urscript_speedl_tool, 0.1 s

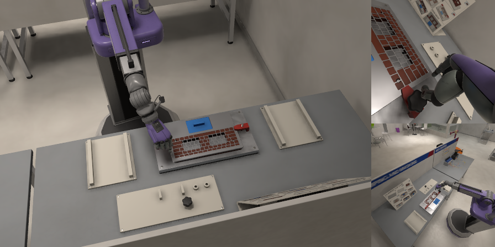R -133 1195 899, 0 100 0, 63 0 -78, 13, tips 25 29 118, 15 78 123, 6 36 86, -9 31 79, -18 32 70. Base. Camera 1283, -3 76 65, 100 4 0

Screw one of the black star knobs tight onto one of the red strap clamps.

speedl(in_tool([0.011, -0.071, -0.002, 0.00, -0.03, -0.24]), a=5)
rq_move(193)
set_thumb([-0.036, -0.015, -0.007])
set_index([0.000, 0.000, 0.000])
set_middle([0.000, 0.000, 0.000])
set_ring([0.000, 0.000, 0.000])
set_little([0.000, 0.000, 0.000])
set_base([0.000, 0.000, 0.00])
